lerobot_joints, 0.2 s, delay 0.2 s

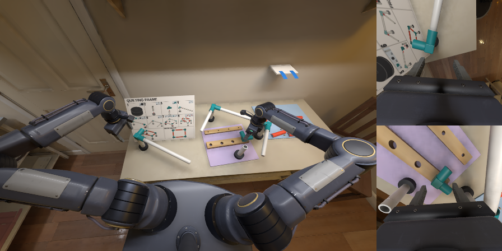R joints 50 59 59 89 -74 73 -31, 510 -320 94, 0 0 -100, 87 -49 0, 66. L joints 86 41 90 112 -61 81 -78, 360 372 214, 0 -1 -100, -98 18 0, 72. Torso joints 570. Base. Camera 45 9 775, 58 7 -81, 11 -99 0
{"right_j1.pos": 49.6, "right_j2.pos": 59.3, "right_j3.pos": 59.2, "right_j4.pos": 89.2, "right_j5.pos": -74.3, "right_j6.pos": 73.2, "right_j7.pos": -30.9, "right_grip.pos": 60, "left_j1.pos": 86.1, "left_j2.pos": 40.7, "left_j3.pos": 90.2, "left_j4.pos": 111.9, "left_j5.pos": -61.2, "left_j6.pos": 80.6, "left_j7.pos": -77.5, "left_grip.pos": 66, "t1.pos": 570.5, "forward.pos": 0.0, "left.pos": 0.0, "turn_left.pos": 0.0}

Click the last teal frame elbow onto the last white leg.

{"right_j1.pos": 49.9, "right_j2.pos": 59.6, "right_j3.pos": 60.0, "right_j4.pos": 89.2, "right_j5.pos": -74.8, "right_j6.pos": 73.8, "right_j7.pos": -30.8, "right_grip.pos": 60, "left_j1.pos": 85.9, "left_j2.pos": 41.3, "left_j3.pos": 90.3, "left_j4.pos": 110.9, "left_j5.pos": -62.4, "left_j6.pos": 81.6, "left_j7.pos": -78.1, "left_grip.pos": 66, "t1.pos": 569.5, "forward.pos": 0.1, "left.pos": 0.1, "turn_left.pos": 0.0}
